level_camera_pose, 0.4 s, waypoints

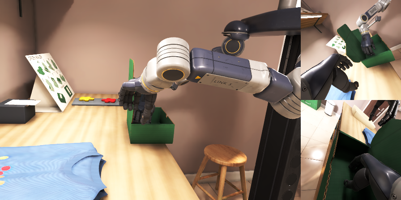R 7 313 823, 0 100 2, -23 2 -97, 40, tips 15 19 125, 21 73 125, 4 74 125, -12 76 121, -28 78 109. L -21 179 585, -14 95 27, 45 31 -84, 52, tips 15 -13 124, 21 -80 125, 4 -80 125, -12 -81 121, -27 -83 109. Base. Camera 331, 2 23 97, 100 -7 0
R502578456500600502477502403040t500500500i500500500m500500500r500500500l500500500 L495545396486595527545531416052t500500500i500500500m500500500r500500500l500500500 B500500500

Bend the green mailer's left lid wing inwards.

R502582457501600505478505403045t500499500i501506502m499503501l500501500 L487544403485595526548531418053
